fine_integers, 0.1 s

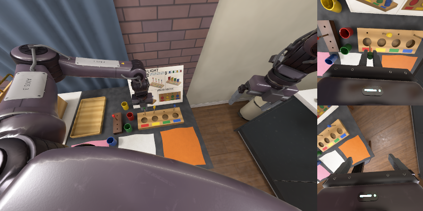R 438 -265 406, 0 0 -100, 0 -100 0, 110. L 447 195 181, -1 1 -100, 36 -93 -1, 15. Base. Camera 125 17 753, 53 14 -84, 25 -97 0
43780,-26532,40560,-31409,-2,23,11000,44740,19527,18057,-30809,-5760,129,1512,0,0,0

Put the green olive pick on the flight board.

43780,-26547,40560,-31405,-1,8,11000,45585,16278,17788,-30846,-5763,102,925,0,3,2
